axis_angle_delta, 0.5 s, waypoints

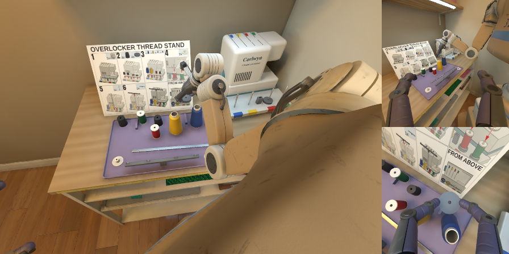R 442 -433 127, 50 -7 -87, -18 -98 -2, 38, tips 0 -19 146, 0 36 146. L 346 112 272, 1 -99 -13, -100 -1 -2, 126, tips 0 75 146, 0 -74 147. Base. Head -48 52. Camera 69 -55 604, 41 -46 -79, -74 -67 0

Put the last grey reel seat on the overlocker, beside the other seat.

right position: -6.6 -11.1 0.8; rotation: -0.14 0.08 -0.99 13.2; gripper: 2.3; thumb: 0.0 1.6 -0.6; index: 0.0 -2.5 -0.6
left position: 0.0 0.0 0.0; rotation: 0.62 -0.78 0.14 0.1
base: 0.0 0.0 0.0
